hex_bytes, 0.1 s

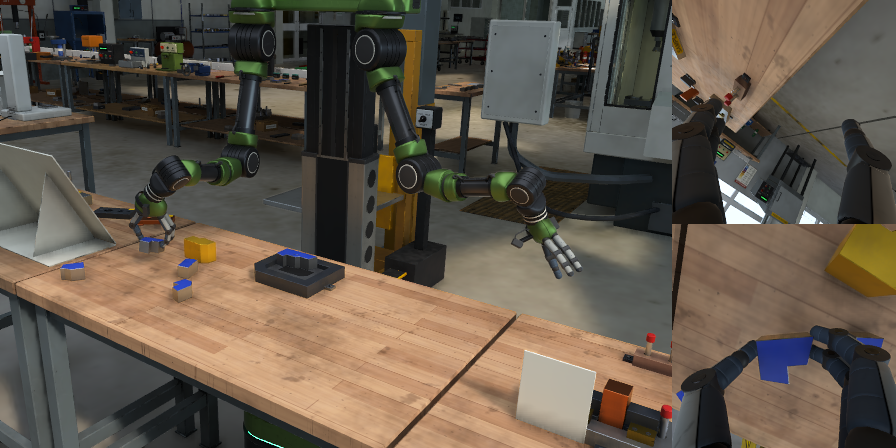R -519 641 1738, -6 98 18, 99 8 -9, 51, tips 0 -34 145, 12 36 147, -12 31 147. L 582 595 1453, 46 77 -45, 11 46 88, 126, tips 0 75 145, 12 -74 147, -12 -74 147. Base. Camera 1621, 1 32 95, 100 -2 0

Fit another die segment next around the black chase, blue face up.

8118A57CC7D67778B3B6D800800800800800800800800800800800800800800800000800800800800800800800800800800800800
